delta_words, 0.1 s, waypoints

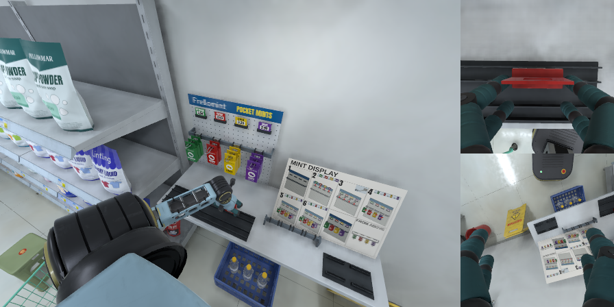R 348 170 22, 0 100 0, -70 0 71, 112, tips 19 -66 131, 19 66 131, -19 66 131, -19 -66 131. L -6 681 435, 13 95 28, 91 0 -42, 62, tips 19 39 132, 19 -39 131, -19 -38 131, -19 39 131. Base. Head 45 40. Camera 762, 0 64 77, 100 0 0

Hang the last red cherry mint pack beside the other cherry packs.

R right 0t500500500i500500500m500500500r500500500 L right 0 tipaway 0 close 5t500496499i500505500m500505500r500495500 B500499500 E499500
